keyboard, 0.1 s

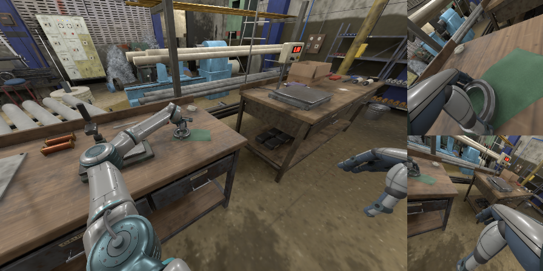R 334 261 176, -21 97 8, 33 0 94, 93, tips 15 -10 122, 21 103 119, 4 105 123, -13 105 119, -28 101 98. L -128 485 697, 0 100 0, -7 0 -100, 93, tips 15 10 122, 22 -106 118, 4 -106 122, -13 -105 119, -28 -96 101. Camera 502, 0 59 81, 100 0 0

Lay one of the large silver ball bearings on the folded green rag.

L> x7
